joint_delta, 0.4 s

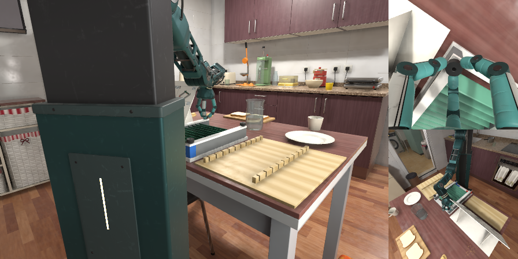R joints 7 50 49 39 -80 110, 672 3 88, 6 3 -100, -47 -88 -5, 25, tips 0 -20 152, 19 11 152, -17 10 152. Torso joints 648. Base. Camera -450 -238 322, 93 25 -26, 26 -97 -2

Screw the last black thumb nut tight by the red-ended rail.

R475430643350609844483t500503499i494496498m506496497 B500500500
